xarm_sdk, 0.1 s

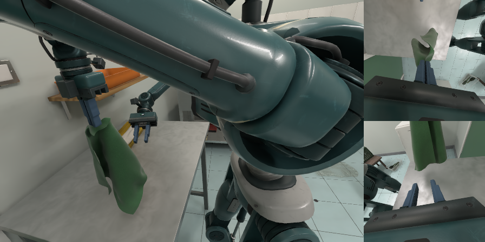R 375 -168 996, 4 87 -50, 100 -4 1, 32. L 419 16 1168, 1 -1 -100, -91 41 -1, 2. Base. Camera 177 409 1330, 4 -91 -42, -99 0 -10
right.set_servo_cartesian([374.7, -167.7, 995.7, 178.6, -60.3, 89.2])
right.set_gripper_position(246)
left.set_servo_cartesian([418.8, 15.9, 1167.5, -179.4, -0.1, -114.3])
left.set_gripper_position(16)
base.move(0.0, 0.0, 0.0)

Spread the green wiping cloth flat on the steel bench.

right.set_servo_cartesian([374.7, -167.7, 995.8, 178.5, -60.3, 89.3])
left.set_servo_cartesian([415.0, 18.5, 1175.8, -179.4, -0.1, -108.6])
left.set_gripper_position(6)
base.move(0.0, -0.1, 0.0)
